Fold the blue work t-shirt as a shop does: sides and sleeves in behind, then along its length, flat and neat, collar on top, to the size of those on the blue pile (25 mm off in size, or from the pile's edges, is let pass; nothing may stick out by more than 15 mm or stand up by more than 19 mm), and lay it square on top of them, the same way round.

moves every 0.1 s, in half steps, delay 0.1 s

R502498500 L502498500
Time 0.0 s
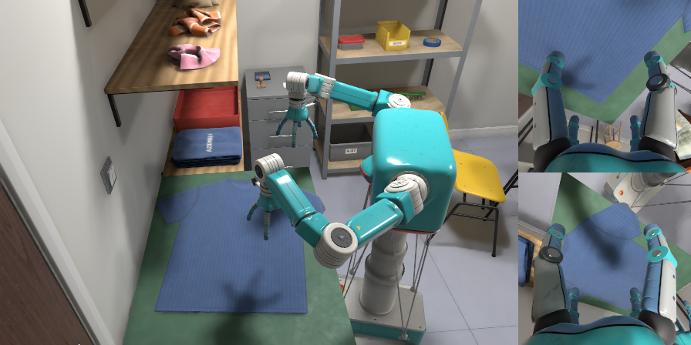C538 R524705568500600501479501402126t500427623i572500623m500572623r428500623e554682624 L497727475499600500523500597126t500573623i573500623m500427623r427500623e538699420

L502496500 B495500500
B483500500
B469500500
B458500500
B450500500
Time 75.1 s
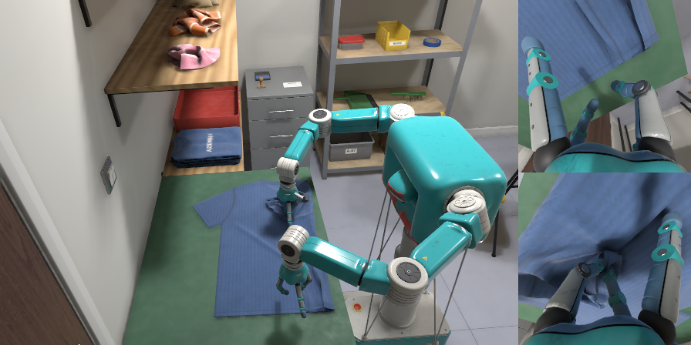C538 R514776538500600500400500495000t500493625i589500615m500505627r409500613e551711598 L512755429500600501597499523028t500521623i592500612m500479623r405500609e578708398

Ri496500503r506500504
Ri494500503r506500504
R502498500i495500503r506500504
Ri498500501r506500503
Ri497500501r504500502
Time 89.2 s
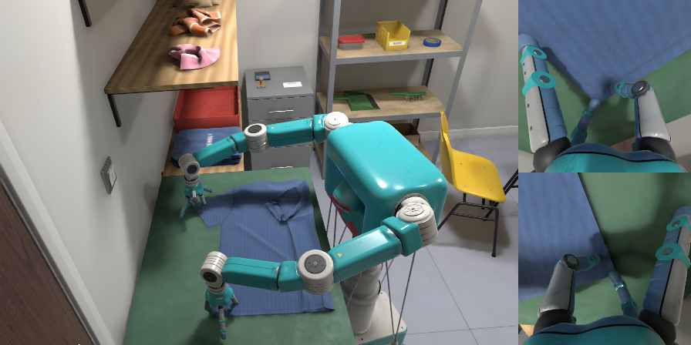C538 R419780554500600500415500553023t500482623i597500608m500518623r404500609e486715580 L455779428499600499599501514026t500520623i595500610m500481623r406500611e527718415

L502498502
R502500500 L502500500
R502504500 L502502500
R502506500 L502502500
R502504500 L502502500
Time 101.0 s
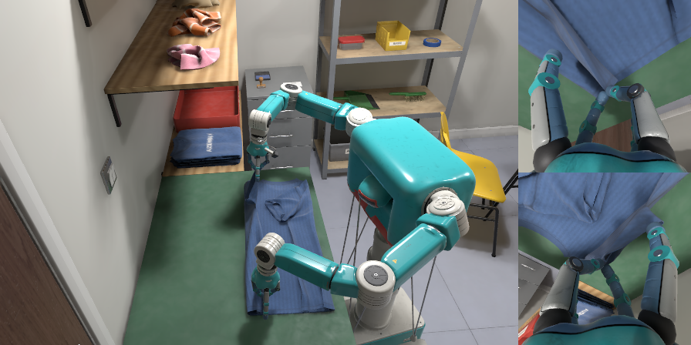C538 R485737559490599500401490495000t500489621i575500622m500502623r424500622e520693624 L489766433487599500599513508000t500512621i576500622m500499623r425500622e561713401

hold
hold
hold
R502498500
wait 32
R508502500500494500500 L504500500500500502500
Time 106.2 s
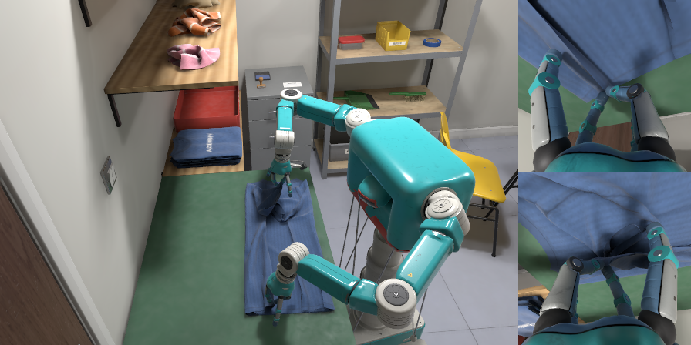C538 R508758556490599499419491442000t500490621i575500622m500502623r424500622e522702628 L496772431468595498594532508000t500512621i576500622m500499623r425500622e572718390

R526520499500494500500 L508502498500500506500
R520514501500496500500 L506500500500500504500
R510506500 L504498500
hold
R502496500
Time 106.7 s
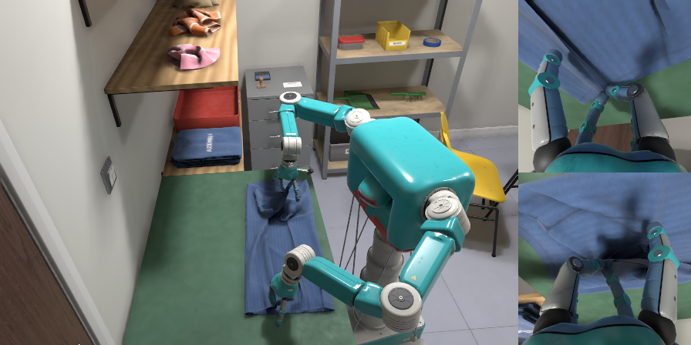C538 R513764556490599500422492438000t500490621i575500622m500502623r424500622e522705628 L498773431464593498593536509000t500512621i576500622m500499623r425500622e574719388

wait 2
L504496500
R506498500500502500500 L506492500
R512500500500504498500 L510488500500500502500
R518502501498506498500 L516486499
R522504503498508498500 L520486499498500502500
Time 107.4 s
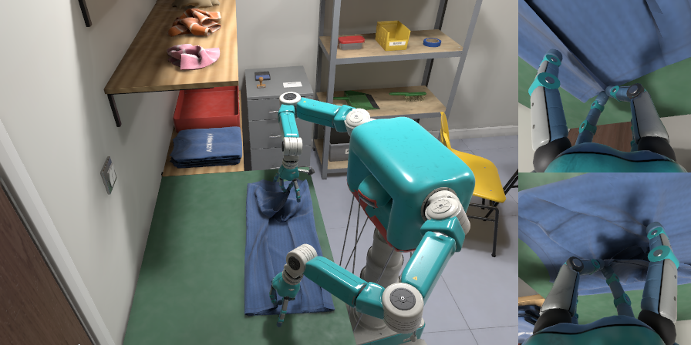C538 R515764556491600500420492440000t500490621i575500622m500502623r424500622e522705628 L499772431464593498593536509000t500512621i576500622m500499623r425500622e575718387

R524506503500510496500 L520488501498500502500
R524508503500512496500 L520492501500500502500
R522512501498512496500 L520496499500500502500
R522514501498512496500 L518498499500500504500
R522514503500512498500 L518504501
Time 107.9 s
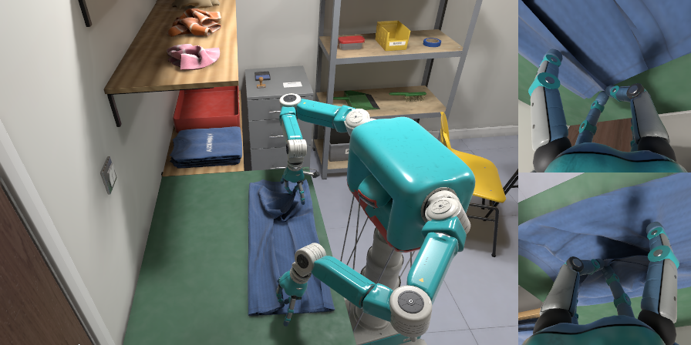C538 R521767556494600499414494449000t500490621i575500622m500502623r424500622e522707628 L504771430462592497592538508000t500512621i576500622m500499623r425500622e579717384

R520516503500512498500 L518508501500500502500
R518518503500512498500e500508500 L516510501500500502500
R516516501500512498500 L512512500500500502500
R512510500500508498500 L510512500500500502500
R508508500498506498500 L508508500
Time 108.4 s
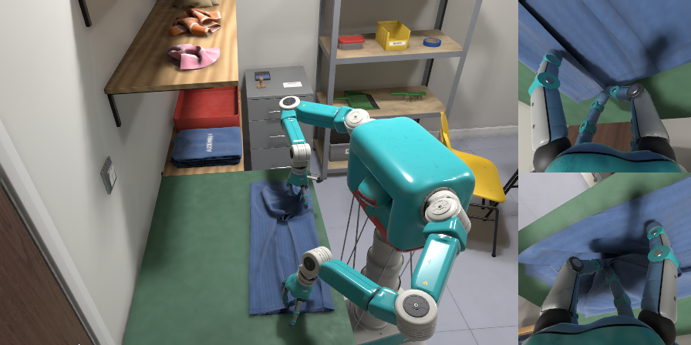C538 R526773557496600500409496459000t500490621i575500622m500502623r424500622e522710628 L508775430460592497591540508000t500512621i576500622m500499623r425500622e582719382

R506504502 L504502500
hold
hold
hold
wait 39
R502500500 L502498500
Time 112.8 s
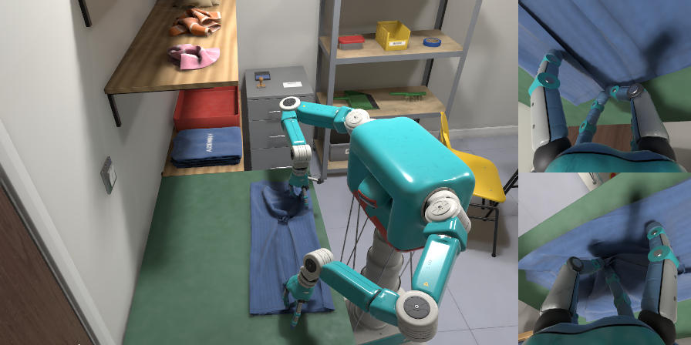C538 R527774557497600499408497460000t500490621i575500622m500502623r424500622e523711628 L509776430459591497591541508000t500512621i576500622m500499623r425500622e583720382

R502504500 L502500500
R502506500 L502502500
R502504500 L502502502
R502504500 L502502502
R502504500 L502502500
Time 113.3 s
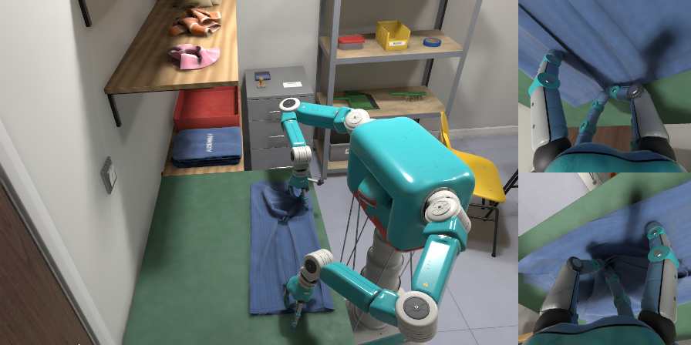C538 R527776557497600499408497460000t500490621i575500622m500502623r424500622e523713628 L509777431459591498591541508000t500512621i576500622m500499623r425500622e583720382

hold
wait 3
Rt500518487i501500499m500470471r499500500 Lt500481487i501500500m500531471r499500499
R504496502t500510494i508500496m500484485r492500496 L502494500t500489493i508500496m500516485r492500496
Rt500496500i512500494m500506497r486500492 L504494500t500502500i514500492m500493497r486500492
R504494500t500489502i516500490m500517500r489500493 Lt500509502i515500490m500481500r486500491
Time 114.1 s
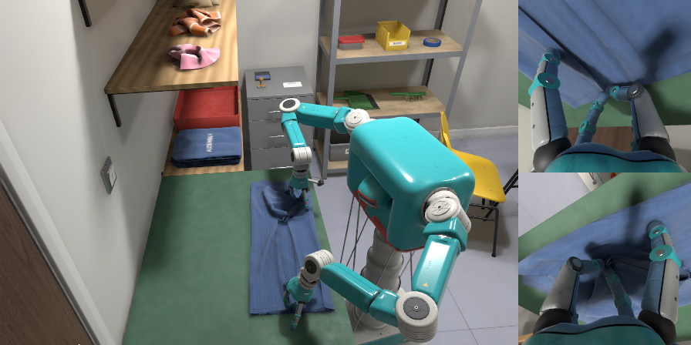C538 R527776557497600499408497460000t500491620i579500620m500504622r420500620e523713628 L509777430459591497591541508000t500511620i580500620m500498623r421500620e583720382

Rt500487504i512500492m500519501r489500492 L504494500t500512504m500480501r489500493
R502494500i509500493m500516503r491500493 Li508500494r491500494
Rt500497501i506500495m500507501r494500495 L502494502t500503501m500493501r494500495
R502494500r496500497 L502494502i504500497r497500497
L504494502r497500498
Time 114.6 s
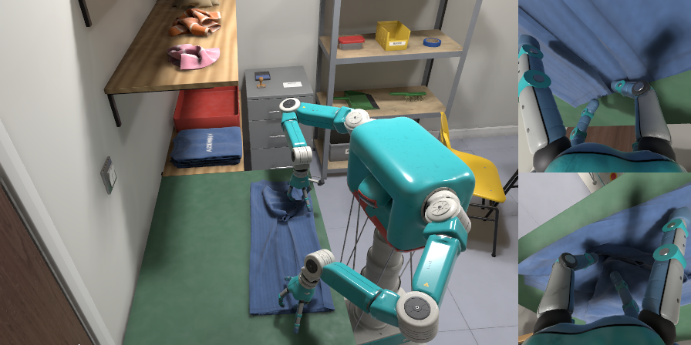C538 R527776557497600499408497460029t500479623i594500610m500521623r406500610e523713628 L509777430459591497591541508029t500522623i595500610m500479623r406500611e583720382

R504494500i502500498r498500499 Lt500499500
hold
Ri502500498 Lr499500499
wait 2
R500494502 L502494500
R500482502500502500500 L504482500500500494500
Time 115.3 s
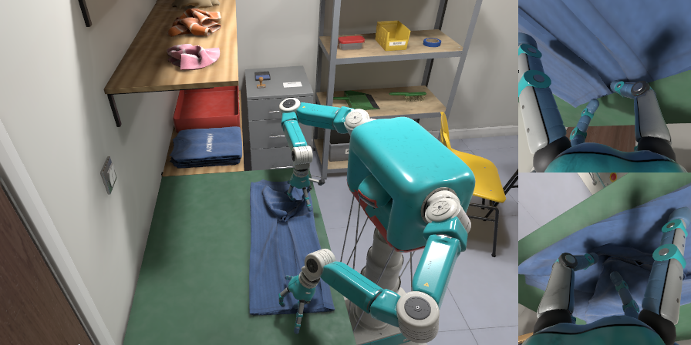C538 R528775557497600499408497460029t500479623i594500610m500521623r404500608e523713628 L510777431459591497591541508028t500521623i596500608m500479623r404500608e583720382

R500468502502504498500 L504468498500500488500
R498454502502506496500 L506456498503498480500
R496446504500510494500 L510448498503498476500
R488438510500516496500 L516442499503498472500
R479436515500522500500 L524440501503496470500
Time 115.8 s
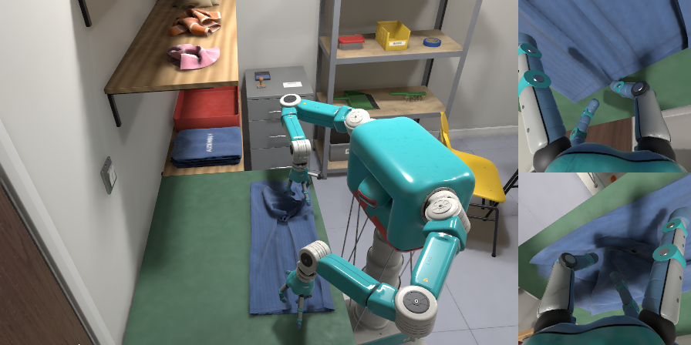C538 R527767558499600500406499465029t500479623i594500610m500521623r404500609e523707629 L511768430472596498596528510028t500520623i596500608m500479623r404500609e580714383

R473442517500522500500 L526448503503496472500
R469450519500520500500 L526456503501496476500
R471460517498516500500 L524464503501496480500
R477470513500512500500 L520474501501496486500
R486482507500506500500 L512486500500498492500
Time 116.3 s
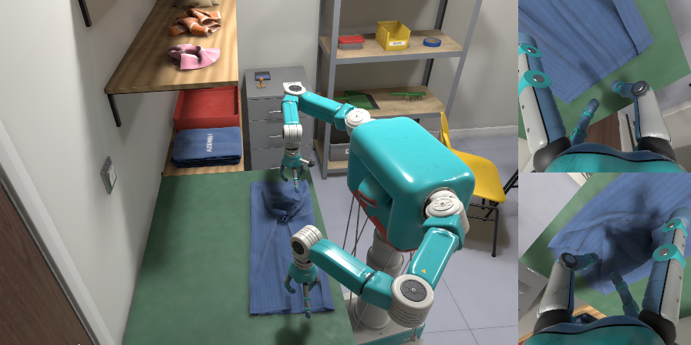C538 R519753562500600500401500483029t500479623i594500610m500521623r404500609e527698634 L518756430496600500599504513028t500520623i596500608m500479623r404500609e577707384

hold
hold
L502496500
hold
Rt500493503i499500501m500507503r503500503
Rt500476505i492500506m500524505r511500508
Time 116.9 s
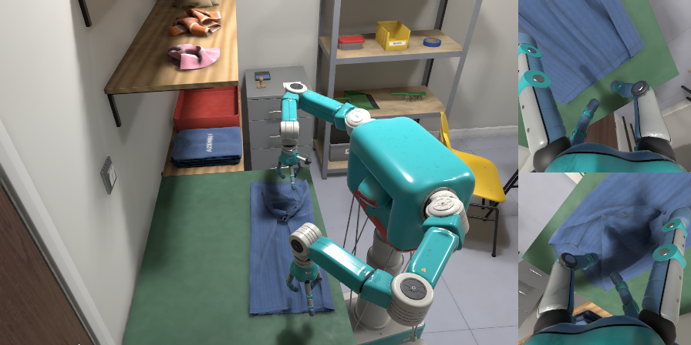C538 R517751563500600500401500486029t500479623i594500610m500521623r404500609e527697634 L520755430500600500599500514028t500520623i596500608m500479623r404500609e576706385

Rt500463503i484500511m500540503r518500512
Rt500459498i481500511m500543498r520500512
Ri485500507m500531495
Rt500483496
Rt500492497i497500501
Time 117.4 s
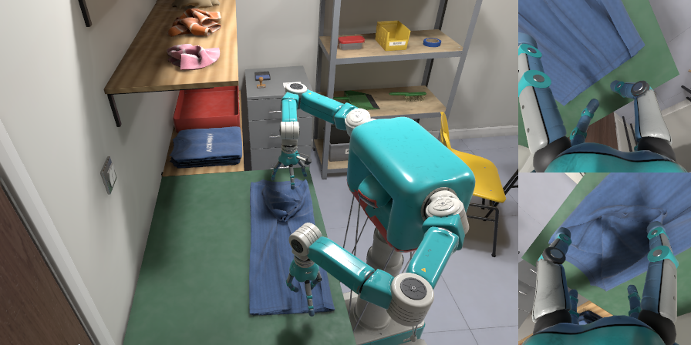C538 R517751563500600500401500486123t500432625i574500622m500568625r425500622e527697634 L520755430500600500599500514028t500520623i596500608m500479623r404500609e576706385

hold
Rt500504499i495500500m500497499r505500500
R496498498t500513500i487500501m500489500r513500500
R490500494i488500500m500488500
R484502491500502500500t500510500i489500500m500489500r510500499
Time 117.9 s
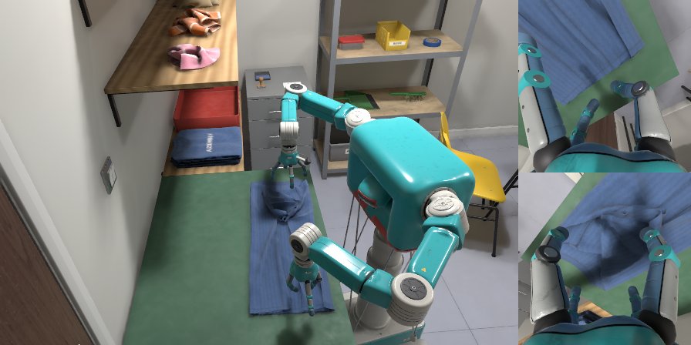C538 R517751563500600500401500486116t500435623i564500624m500565624r436500624e527697634 L520755430500600500599500514028t500520623i596500608m500479623r404500609e576706385

R480504489t500507500i489500500m500489500r510500500
R478506487t500506500i489500500m500489500r511500500
R477508485500502500500t500505500i489500500m500489500r512500500
R477510485t500505500i489500500m500489500r511500500
R478512487t500507500i489500500m500489500r511500500
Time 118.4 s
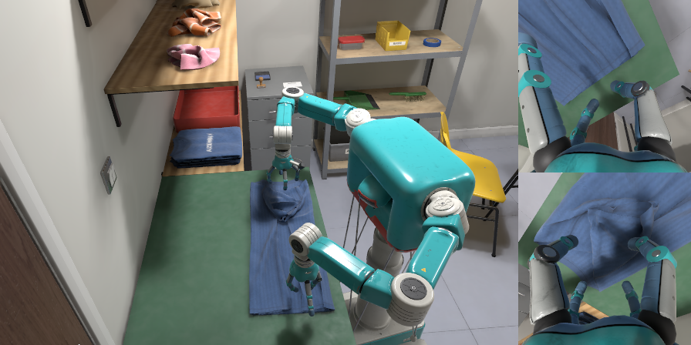C538 R510754559500600500401500488089t500446623i548500623m500548623r451500623e524700630 L520755430500600500599500514028t500520623i596500608m500479623r404500609e576706385

R480514487500502500500t500508500i488500500m500488500r512500500
R480514487t500509500i488500500m500488500r512500500
R480514487500502502500t500509500i488500500m500488500r512500500
R480514489t500511500i489500500m500489500r511500500
R482516489500502500500t500512500i494500500m500494500r506500500
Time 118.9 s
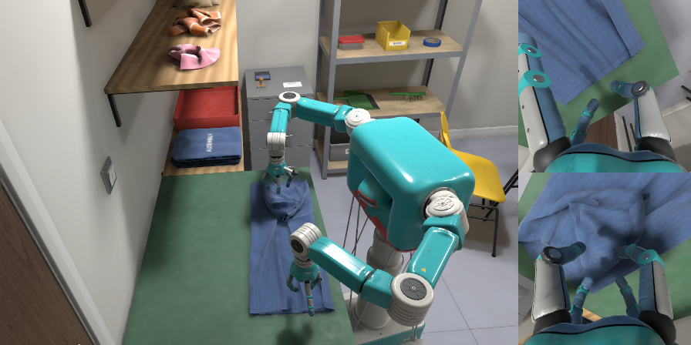C538 R504759556500600500401500489059t500459624i532500624m500532624r468500624e520703626 L520755430500600500599500514028t500520623i596500608m500479623r404500609e576706385

R484518489500504500500t500512500i496500500m500496500r505500500
R484518489500504500500t500503499i493500498m500493498r506500498
R486520491500504500500t500510496i482500493m500482493r518500493e493506486
R488520492500504502500t500504499i496500499m500496499r504500499
R490518494500504502500t500511497i489500496m500489496r511500496
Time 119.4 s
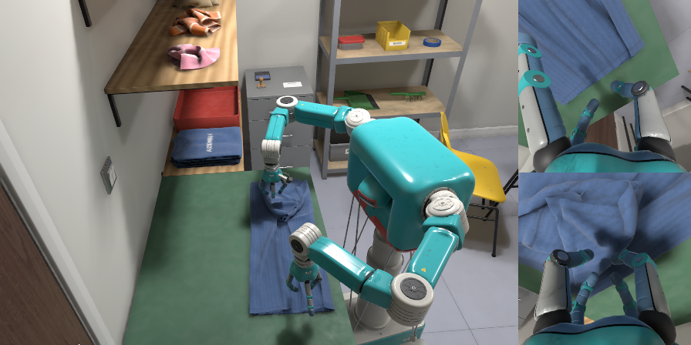C538 R500765553500600501400500492031t500473621i517500620m500518620r482500620e518707622 L520755430500600500599500514028t500520623i596500608m500479623r404500609e576706385

R494516496500504500500t500500502i509500503m500509503r491500503
R494510496t500498502
R498508498i510500503
R502506500
R502502500
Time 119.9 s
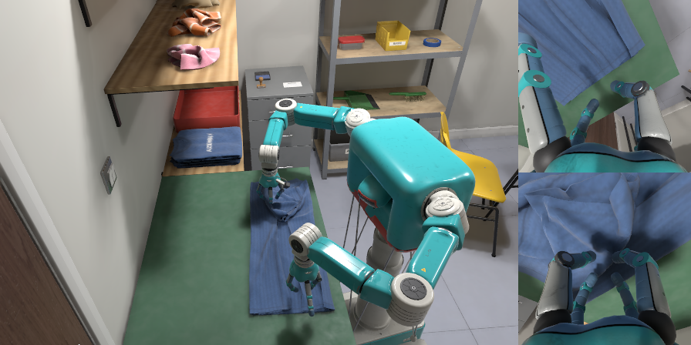C538 R498769552500600501400500495036t500475623i524500623m500524623r475500623e517709620 L520755430500600500599500514028t500520623i596500608m500479623r404500609e576706385

hold
hold
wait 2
R502500502
R502504500498500500500
R502506500
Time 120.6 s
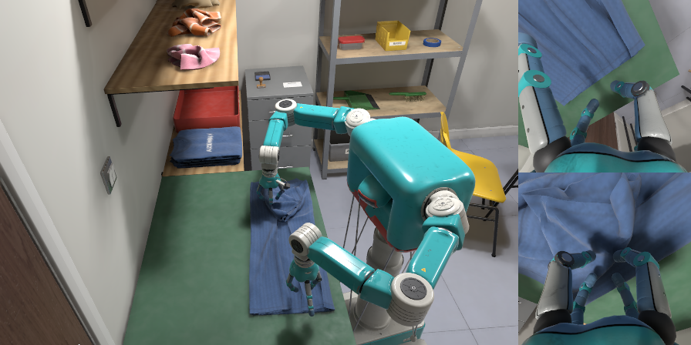C538 R498770552500600500400500495037t500474623i525500623m500525623r475500623e517710620 L520755430500600500599500514028t500520623i596500608m500479623r404500609e576706385

R500508500
R500508500
R502508500
R502508500
R502508500
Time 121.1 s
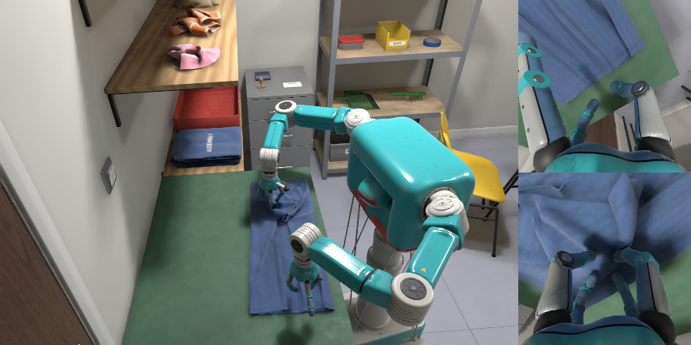C538 R498773551500600500400500494037t500474623i525500623m500525623r474500623e517711620 L520755430500600500599500514028t500520623i596500608m500479623r404500609e576706385

R502508500
R502508502
R502506502
R502506500
R502508498
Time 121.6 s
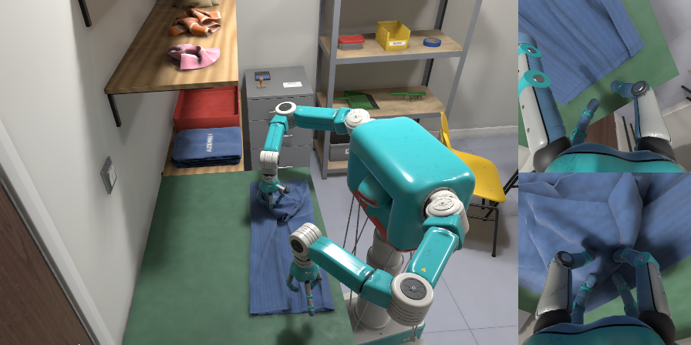C538 R498776552500600500400500495037t500474623i525500623m500525623r475500623e518713620 L520755430500600500599500514028t500520623i596500608m500479623r404500609e576706385

R502508500
R502508500
R502508500
R500508500
R500508502
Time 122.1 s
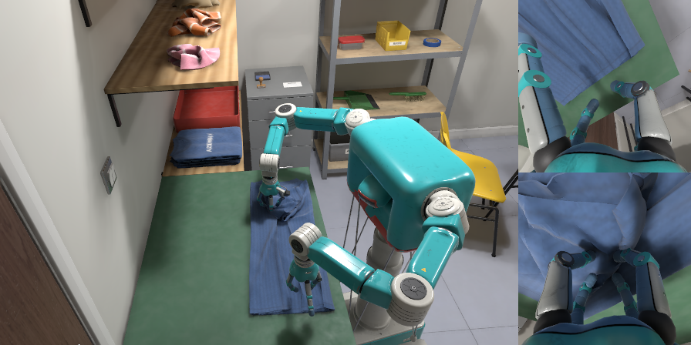C538 R498780551500600500400500494037t500474623i525500623m500525623r475500623e518715620 L520755430500600500599500514028t500520623i596500608m500479623r404500609e576706385

R502508502
R502510502r499500501
R500498500
hold
hold
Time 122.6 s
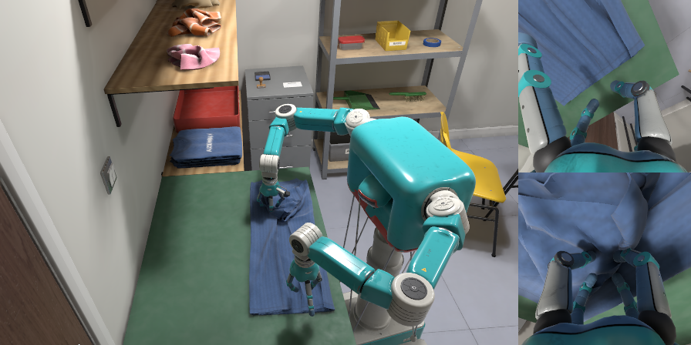C538 R498780551500600500400500494037t500474623i525500623m500525623r475500623e518715620 L520755430500600500599500514028t500520623i596500608m500479623r404500609e576706385

R502498502
hold
Ri501500501
hold
R502492502
R502482502r498500501
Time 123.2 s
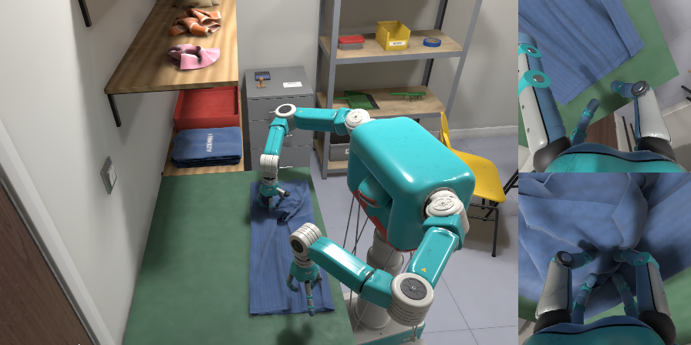C538 R498780551500600500400500494037t500474623i526500624m500525623r475500623e518715620 L520755430500600500599500514028t500520623i596500608m500479623r404500609e576706385

R502472502
R502466500i500500499r499500500
R502464500r500500499
R502466500
R504472496r501500500
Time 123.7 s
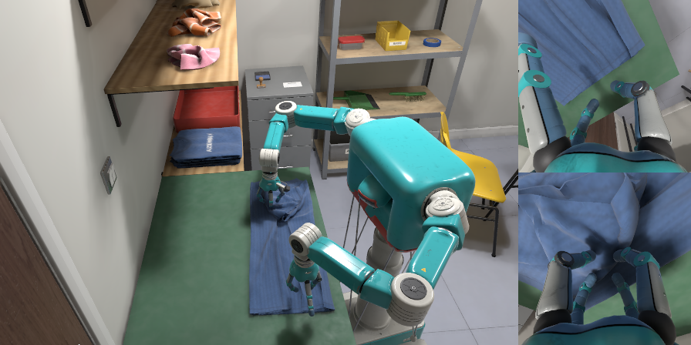C538 R498773552500600500400500494038t500474623i526500623m500525623r474500623e518712620 L520755430500600500599500514028t500520623i596500608m500479623r404500609e576706385

R506478492500502500500
R511480486
R515482479
R519484471
R521486467
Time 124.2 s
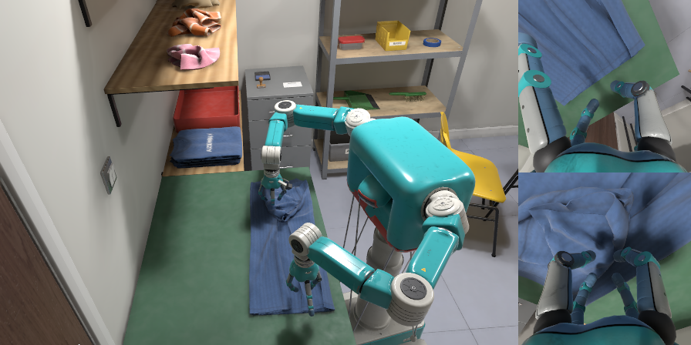C538 R500768548500600500400500495038t500474623i526500623m500525623r474500623e516710618 L520755430500600500599500514028t500520623i596500608m500479623r404500609e576706385

R523488465
R523492465
R521494471
R517496477
R511496486
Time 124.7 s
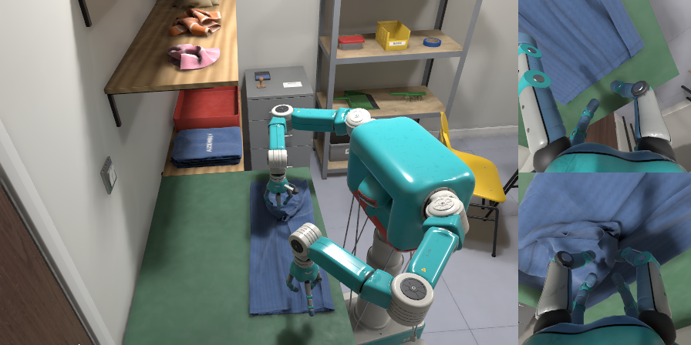C538 R505766539500600500400500495038t500474623i526500623m500525623r474500623e513711611 L520755430500600500599500514028t500520623i596500608m500479623r404500609e576706385

hold
hold
hold
Re502516500
Re504534498
Re506546496
